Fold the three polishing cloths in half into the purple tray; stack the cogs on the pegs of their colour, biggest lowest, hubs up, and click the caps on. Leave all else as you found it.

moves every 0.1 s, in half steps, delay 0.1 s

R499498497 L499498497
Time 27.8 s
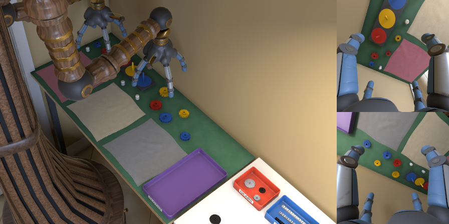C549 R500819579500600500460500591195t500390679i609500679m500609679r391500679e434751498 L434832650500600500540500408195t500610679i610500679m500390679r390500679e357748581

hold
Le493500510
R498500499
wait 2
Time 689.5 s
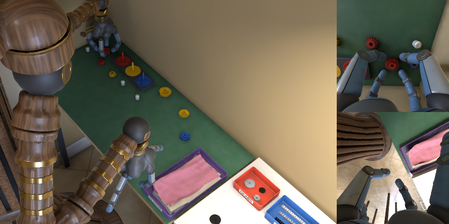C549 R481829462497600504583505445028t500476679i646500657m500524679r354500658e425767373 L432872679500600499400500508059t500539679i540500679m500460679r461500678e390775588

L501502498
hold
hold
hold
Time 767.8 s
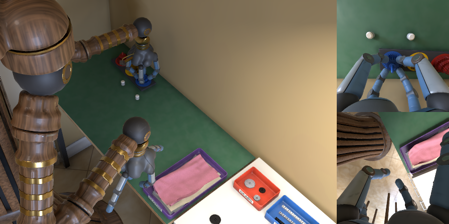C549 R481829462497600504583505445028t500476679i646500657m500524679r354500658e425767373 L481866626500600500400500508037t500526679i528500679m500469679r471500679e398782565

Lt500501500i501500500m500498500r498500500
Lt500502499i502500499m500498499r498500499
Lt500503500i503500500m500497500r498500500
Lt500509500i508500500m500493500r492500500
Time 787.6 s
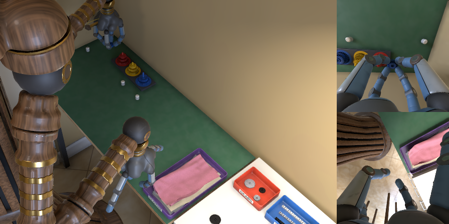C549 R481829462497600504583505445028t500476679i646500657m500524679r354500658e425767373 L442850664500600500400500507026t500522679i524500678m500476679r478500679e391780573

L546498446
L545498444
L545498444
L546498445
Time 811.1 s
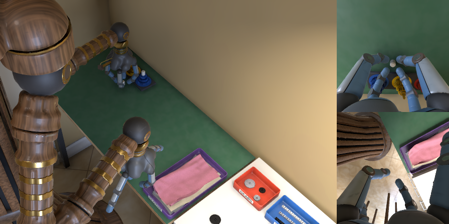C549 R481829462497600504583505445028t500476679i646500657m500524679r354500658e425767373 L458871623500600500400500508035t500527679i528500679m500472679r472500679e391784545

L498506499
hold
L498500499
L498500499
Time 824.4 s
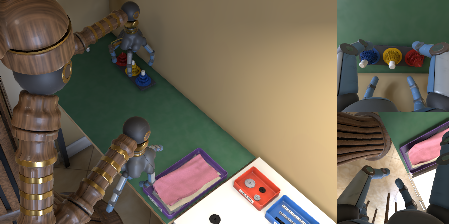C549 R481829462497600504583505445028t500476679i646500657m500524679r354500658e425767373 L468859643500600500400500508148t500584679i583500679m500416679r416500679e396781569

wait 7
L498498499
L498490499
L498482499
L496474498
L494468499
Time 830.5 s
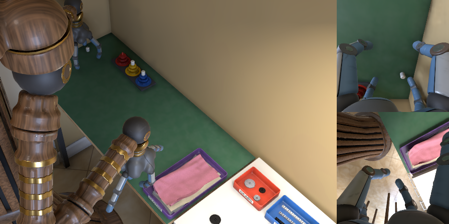C549 R481829462497600504583505445028t500476679i646500657m500524679r354500658e425767373 L405868664500600500400500508149t500585679i584500679m500416679r416500679e386783563

L499510497
L498510499
L498508499
L500506500
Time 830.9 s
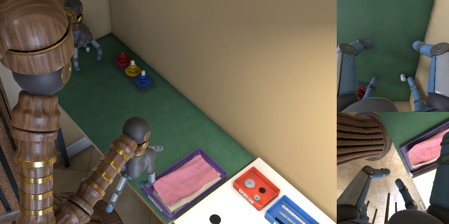C549 R481829462497600504583505445028t500476679i646500657m500524679r354500658e425767373 L405871664500600500400500508149t500585679i584500679m500416679r416500679e386783563

L499506497
L499504497t500498500i498500500m500502500r502500500
L501502498
L503500499t500495500i499500500m500501500
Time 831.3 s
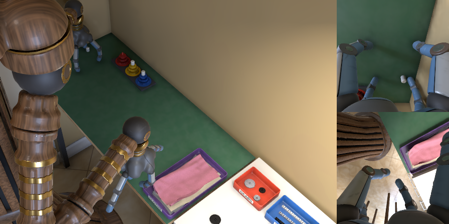C549 R481829462497600504583505445028t500476679i646500657m500524679r354500658e425767373 L405872664500600500400500508148t500584679i584500679m500416679r416500679e386783564

L504498497t500498500i499500500m500501500r502500500
L505498498t500493500i490500500m500510500r510500500
L505498498t500499500i496500500m500503500r504500500
L504498497t500498500i495500500m500504500r504500500
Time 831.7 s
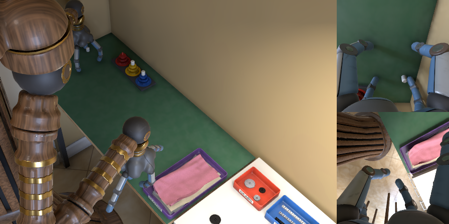C549 R481829462497600504583505445028t500476679i646500657m500524679r354500658e425767373 L406872664500600500400500508141t500580679i580500679m500419679r420500679e386783564

L504498497t500499500i498500500m500502500r502500500
L505498498i496500500m500504500r504500500
L504498500t500497500i496500500m500505500r504500500
L503498499t500496500i495500500m500505500r505500500
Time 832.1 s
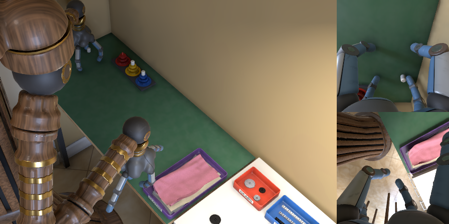C549 R481829462497600504583505445028t500476679i646500657m500524679r354500658e425767373 L407872664500600500400500508133t500577679i575500679m500424679r425500679e387783564

L504500497t500495500m500504500r504500500
L505500498t500495500i495500500m500505500r505500500
L505498498t500495500m500504500r504500500
L505496498t500495500i495500500m500505500r505500500
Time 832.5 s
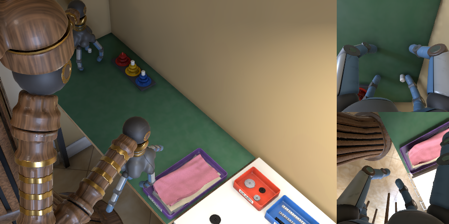C549 R481829462497600504583505445028t500476679i646500657m500524679r354500658e425767373 L408873664500600500400500508123t500572679i570500679m500430679r430500679e387783564

L505498498t500495500i496500500m500504500r504500500
L504500497t500497500i495500500m500505500r505500500
L504498497t500491499i486500498m500514498r514500498
L505498498t500497500i497500500m500503500r503500500
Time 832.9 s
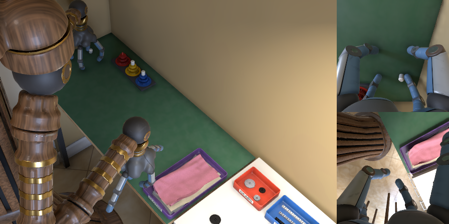C549 R481829462497600504583505445028t500476679i646500657m500524679r354500658e425767373 L410873664500600500400500508112t500566679i565500679m500435679r435500679e387783564

Lt500493499i492500499m500508499r508500499
Lt500501501i504500501m500496501r496500501
hold
hold
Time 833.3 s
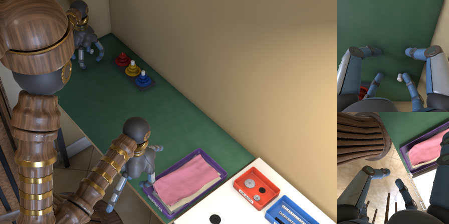C549 R481829462497600504583505445028t500476679i646500657m500524679r354500658e425767373 L411872664500600500400500508097t500560678i557500678m500443678r443500678e387783564

Lt500501500
hold
Lr499500500
Lt500498500i499500500m500501500r501500500
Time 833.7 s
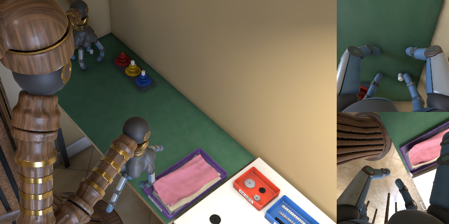C549 R481829462497600504583505445028t500476679i646500657m500524679r354500658e425767373 L410872664500600500400500508104t500562679i561500679m500439679r439500679e387783564

L496498498t500496499i495500499m500505499r505500499
L494498499t500498500i499500500m500501500r501500500
L494498504
L495498506t500499500i499500500m500501500r501500500
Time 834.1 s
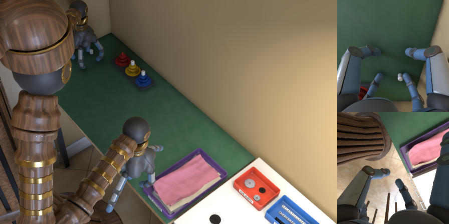C549 R481829462497600504583505445028t500476679i646500657m500524679r354500658e425767373 L410872664500600500400500508099t500560679i559500679m500441679r441500678e387783564

L497498510t500497499i496500499m500505499r504500499
L500498513t500499500i499500500m500501500r501500500
L503498512t500499500i498500500m500502500r502500500
L503498508t500492499i489500498m500511498r511500498
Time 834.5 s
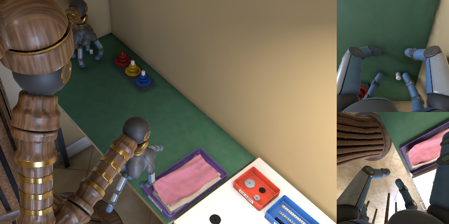C549 R481829462497600504583505445028t500476679i646500657m500524679r354500658e425767373 L410872666500600500400500508095t500558678i557500678m500443678r443500678e387782567

L504498506t500497500i497500500m500504500r503500500
L504498506t500496501i496500501m500504501r504500501
L504498506t500501501i501500501m500499501r499500501
L504498506t500494498i491500498m500508498r508500498
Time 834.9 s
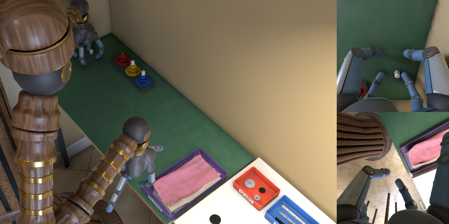C549 R481829462497600504583505445028t500476679i646500657m500524679r354500658e425767373 L411872668500600500400500508086t500554679i552500678m500448678r447500678e387782569

L504498506t500496500i497500500m500504500r503500500e494498513
L504498506t500497499i497500499m500504499r503500499
L502498505t500492499i490500498m500510498r510500498
L505498504500500500500t500498501i498500501m500502501r502500501
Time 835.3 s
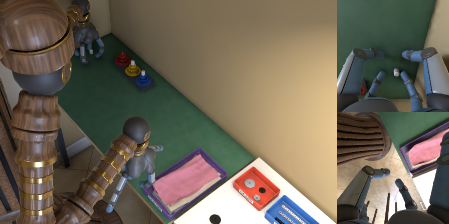C549 R481829462497600504583505445028t500476679i646500657m500524679r354500658e425767373 L412872670500600500400500508077t500549678i548500678m500453678r452500678e386781571

L505498504t500498501i498500501m500502501r501500501
L504498506t500498501i499500502m500501502r501500502
L504498506t500495500i497500501r503500501
L504496506t500495500i496500500m500504500r504500500
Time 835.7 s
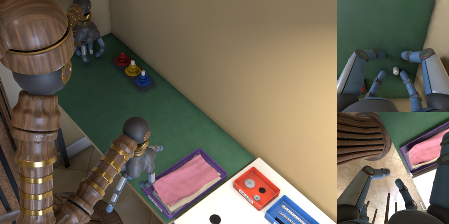C549 R481829462497600504583505445028t500476679i646500657m500524679r354500658e425767373 L413873672500600500400500508069t500545679i544500679m500457679r455500678e386781573

L502498505t500495500i495500500m500504500r505500500
L502498505t500498500i496500499m500504499r504500499
L505498504t500493497i488500496m500512496r512500496
L504498506t500497500i497500500m500503500r503500500
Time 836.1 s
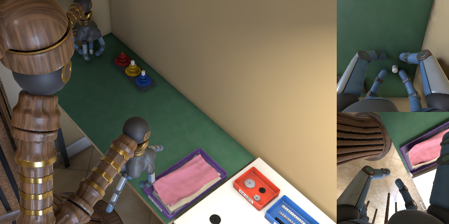C549 R481829462497600504583505445028t500476679i646500657m500524679r354500658e425767373 L413872673500600500400500508059t500539679i539500679m500461679r460500679e386780575

L504498506t500497501i498500501m500502501r502500501
L504498506t500499502i500500502m500501502r500500502
L504498506t500496501i497500501m500503501r503500501
L504498506t500495500i496500500m500505500r504500500
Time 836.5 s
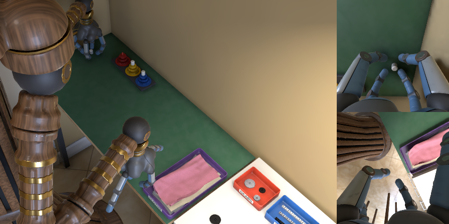C549 R481829462497600504583505445028t500476679i646500657m500524679r354500658e425767373 L415872675500600500400500508049t500535679i534500679m500466679r465500678e387779577

L504498506t500494500i495500500m500505500r505500500
L504498506i496500500r505500500
Lt500495498i493500497m500507497r507500497
Lt500499500i499500500m500501500r501500500
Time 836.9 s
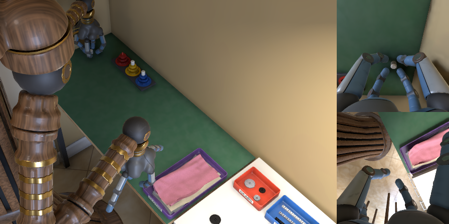C549 R481829462497600504583505445028t500476679i646500657m500524679r354500658e425767373 L416873677500600500400500508037t500529679i529500679m500472679r470500679e387779580

Lr500500501
hold
hold
Lm500499500
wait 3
L499496497
hold
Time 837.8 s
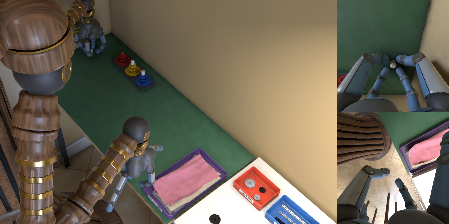C549 R481829462497600504583505445028t500476679i646500657m500524679r354500658e425767373 L416873677500600500400500508036t500528679i528500679m500472679r472500679e387779580

hold
Lt500498500i498500500m500501500r502500500
L496498498t500494500i495500500m500505500r506500500
hold
Lt500494500i495500500m500505500r506500500
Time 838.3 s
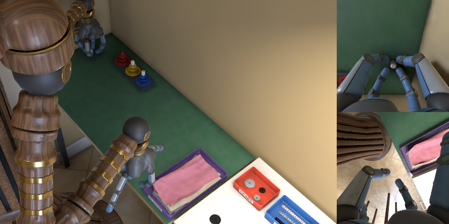C549 R481829462497600504583505445028t500476679i646500657m500524679r354500658e425767373 L416872677500600500400500508032t500526679i526500679m500473679r474500679e387779579

Lt500494500i495500500m500505500r506500500
Lt500494500i495500500m500505500r506500500
Lt500494500i494500500m500505500r507500500
Lt500494500i494500500m500506500r507500499
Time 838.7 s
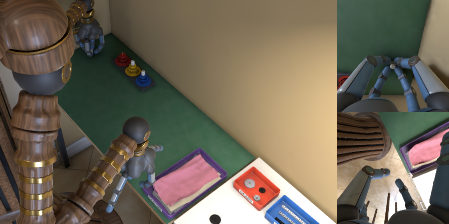C549 R481829462497600504583505445028t500476679i646500657m500524679r354500658e425767373 L416872677500600500400500508018t500518679i520500679m500480679r481500680e387779579

L498498499t500499500i494500500m500501500r502500499
Lt500495497i493500496m500507496r508500496
Lt500487492i483500489m500518489r519500489
Lt500484490i479500485m500522486r524500485
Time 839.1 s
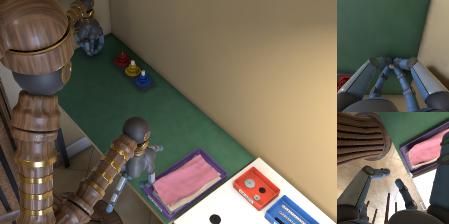C549 R481829462497600504583505445028t500476679i646500657m500524679r354500658e425767373 L415872677500600500400500508014t500515680i517500680m500481680r483500680e387779579

Li480500487m500521487
Lt500486492i481501489
Lr522498487
hold
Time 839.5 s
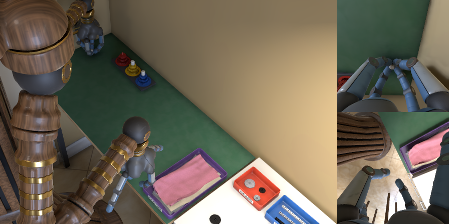C549 R481829462497600504583505445028t500476679i646500657m500524679r354500658e425767373 L415872677500600500400500508011t500513678i516499678m499482679r485501679e387779579

L499496497
L499484497
L501468498
L501454498
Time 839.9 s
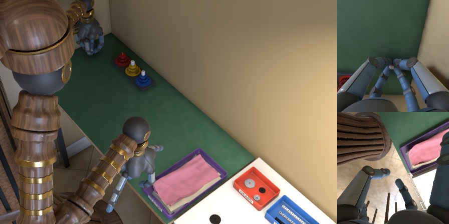C549 R481829462497600504583505445028t500476679i646500657m500524679r354500658e425767373 L415871677500600500400500508011t500514679i516499678m499483679r485501679e387779579

L504448495i480501488m501522487r523497486
L516448490t500484490i477501486m501525485r526497484
L525452485t500482488i474502483m501527482r528497481
L533458482t500481488i473502482m500529481r529497480
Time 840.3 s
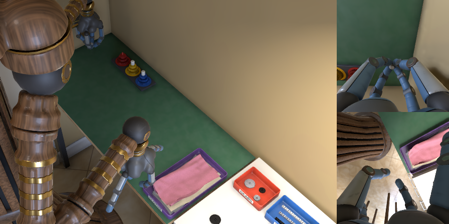C549 R481829462497600504583505445028t500476679i646500657m500524679r354500658e425767373 L417860676500600500400500508011t500514679i516499678m500483679r485501679e387780577

L540462481
L545472480
L549484477
L551492476t500484490i477502485m500526483r526497483
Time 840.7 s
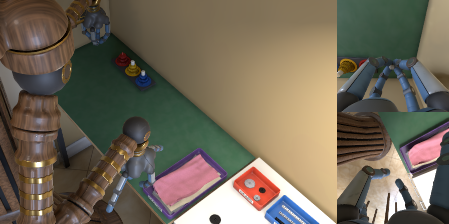C549 R481829462497600504583505445028t500476679i646500657m500524679r354500658e425767373 L426852672500600501400500508011t500513678i515499678m500483678r485501679e389780575

L551496476t500487492i482502489m500521487r521497487
L553498477r521496487
L554500475
L554498475m499521487
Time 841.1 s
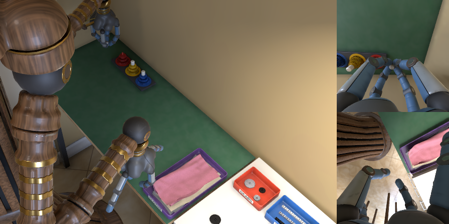C549 R481829462497600504583505445028t500476679i646500657m500524679r354500658e425767373 L438852667500600500400500508011t500513678i516499678m501482679r485500679e391780574

L551498476
L548498479
L543498480
L532498484
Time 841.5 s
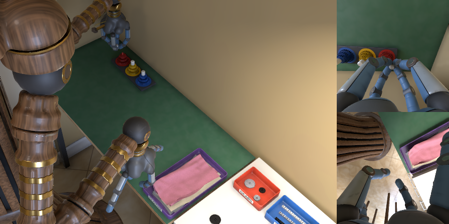C549 R481829462497600504583505445028t500476679i646500657m500524679r354500658e425767373 L450852662499600500400499508011t500513678i516499678m500482679r485500679e394780574

L520500490
L509504495
L501510498
hold
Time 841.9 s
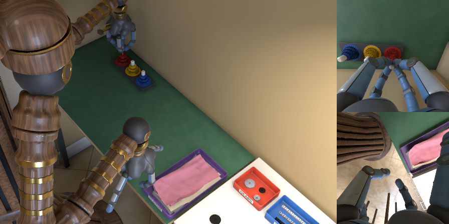C549 R481829462497600504583505445028t500476679i646500657m500524679r354500658e425767373 L455852660500600500400500508011t500513678i516499678m500482679r485500679e395780575

hold
L499498497
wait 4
L497500501t500487493m498522487
hold
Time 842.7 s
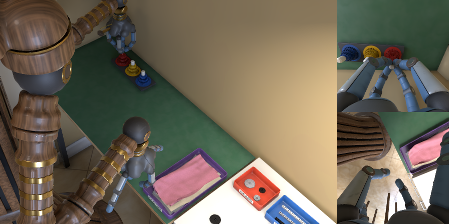C549 R481829462497600504583505445028t500476679i646500657m500524679r354500658e425767373 L455853660500600500400500508011t500513678i516499678m500482679r485500679e395780575

L498500499
L499502497
L499504497
L498506499
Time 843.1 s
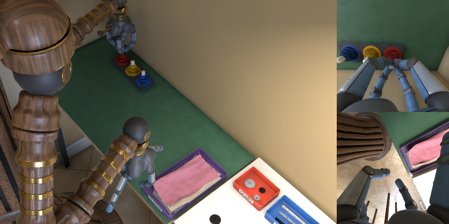C549 R481829462497600504583505445028t500476679i646500657m500524679r354500658e425767373 L455854660500600500400500508011t500514679i516499678m500482679r485500679e395780575

L498506499
L498506499
L499506497
L499506497
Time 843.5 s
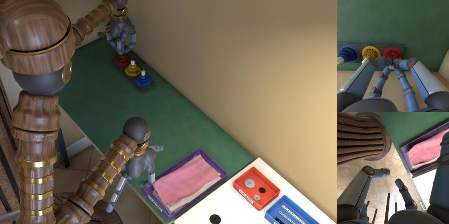C549 R481829462497600504583505445028t500476679i646500657m500524679r354500658e425767373 L455856660500600500400500508011t500514679i516499678m500482679r485500679e395780575

L498506499
L498506499t500486492i481502489m498523486r523495486
L499506497t500484490i478502487m498526483r526495483
L499506497
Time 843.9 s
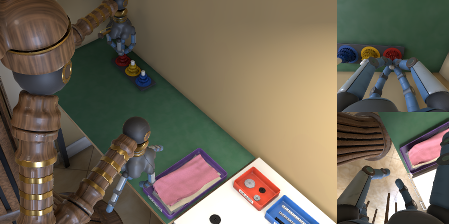C549 R481829462497600504583505445028t500476679i646500657m500524679r354500658e425767373 L455857660500600500400500508011t500513679i516499678m500482679r485500679e396780575

L499506497
L499504497
hold
Lt500483489i476502485m499529481r528496481
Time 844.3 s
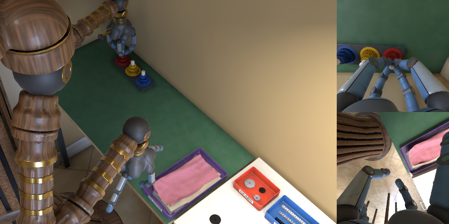C549 R481829462497600504583505445028t500476679i646500657m500524679r354500658e425767373 L455859660500600500400500508011t500513678i516499678m500483678r485500679e396780575

Lt500482489i475502484m499530480r530496480
hold
L499502497
L499506497
L499506497
L499508497
hold
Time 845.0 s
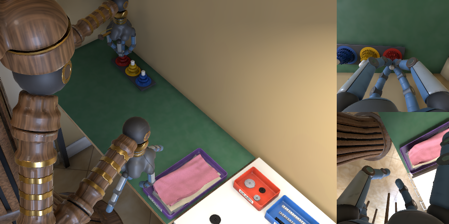C549 R481829462497600504583505445028t500476679i646500657m500524679r354500658e425767373 L455859660500600500400500508011t500513678i515499678m500483678r485500679e396779575

L497508496
hold
L499510497
hold
hold
hold
L497512496
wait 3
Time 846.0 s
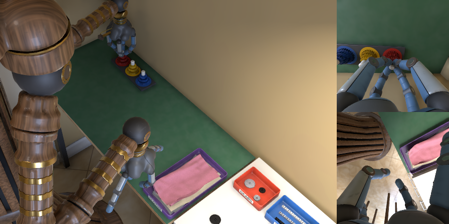C549 R481829462497600504583505445028t500476679i646500657m500524679r354500658e425767373 L455859660500600500400500508010t500513678i515499678m500483678r485500679e396779575

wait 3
L499508497
L499504497
L499502497
L497500496
L497496496
hold
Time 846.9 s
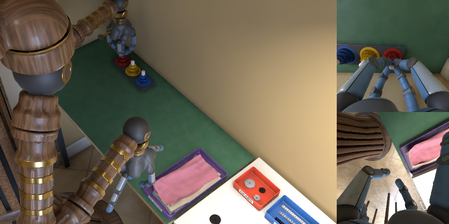C549 R481829462497600504583505445028t500476679i646500657m500524679r354500658e425767373 L455859660500600500400500508011t500513678i515499678m500483678r485500679e396780575

L499496497
hold
Lm498530480r529495480
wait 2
L499494497
L499492497
hold
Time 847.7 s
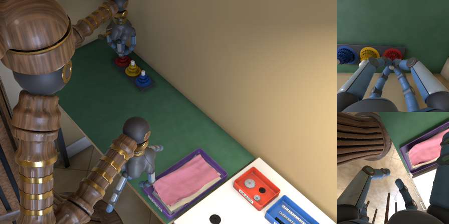C549 R481829462497600504583505445028t500476679i646500657m500524679r354500658e425767373 L455859660500600500400500508011t500513678i516499678m500483678r485500679e396780575

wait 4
L499498497
hold
hold
hold
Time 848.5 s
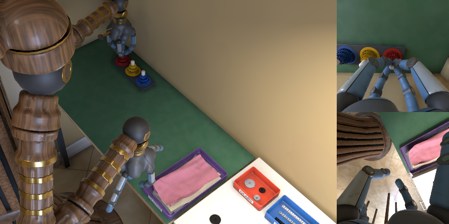C549 R481829462497600504583505445028t500476679i646500657m500524679r354500658e425767373 L455859660500600500400500508011t500513678i516499678m500483678r485500679e396780575

L499498497500500500500
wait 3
Lt500487492i482502490m498522487r521496487
L499496497t500496498i495500498m499507497r507499497
L499494497t500501500i501500500m500499500r499500500
Lt500501500r499500500
Lt500501499i501500499m500499499r499499499
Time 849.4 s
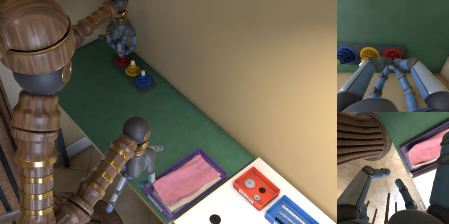C549 R481829462497600504583505445028t500476679i646500657m500524679r354500658e425767373 L455859660500600500400500508013t500514679i517499679m500482679r484500679e396780575

Lt500502499i502500499m500498499r499499499
Lt500507499i506500499m500494499r494499499
L498498499t500513500i512501500m500488500r487499499
Lt500516501i516501501m500484501r483500500
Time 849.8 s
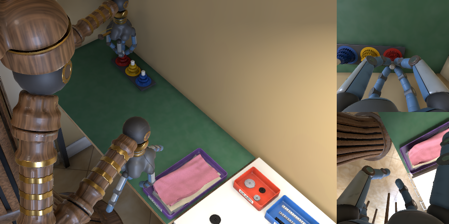C549 R481829462497600504583505445028t500476679i646500657m500524679r354500658e425767373 L455859660500600500400500508023t500520678i521499677m500477678r480500678e396780575

Lt500517501i519501502m500482501r482500501
Lt500517500i519500501m500482501r482500501
Lt500517500i519500500m500482500r482500500
Lt500518500i519500500m500481500r482500500
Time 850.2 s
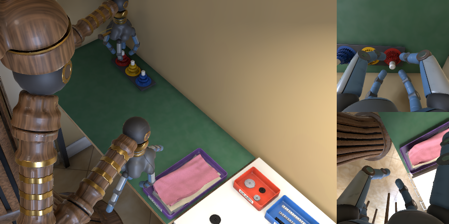C549 R481829462497600504583505445028t500476679i646500657m500524679r354500658e425767373 L455859660500600500400500508066t500542679i543500679m500456679r458500679e396780575

Lt500518500i519500500m500481500r482500500
Lt500517500i519500500m500481500r482500500
Lt500517500i519500500m500482500r482500500
Lt500517500i518500500m500482500r481500500
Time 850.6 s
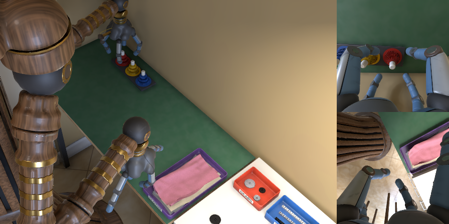C549 R481829462497600504583505445028t500476679i646500657m500524679r354500658e425767373 L455859660500600500400500508111t500565679i565500679m500434679r437500679e396780575

Lt500518500i518500500m500482500r481500500
Lt500517500i518500500m500481500r481500500
Lt500517500i517500500m500483500r483500500
Li510500499m500491499
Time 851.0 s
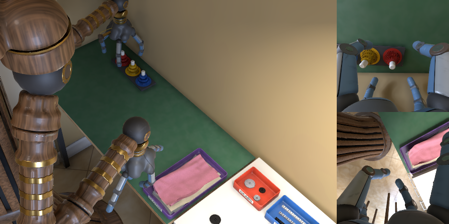C549 R481829462497600504583505445028t500476679i646500657m500524679r354500658e425767373 L455859660500600500400500508157t500587679i588500679m500411680r413500679e396780575

hold
hold
Lt500499500
hold
hold
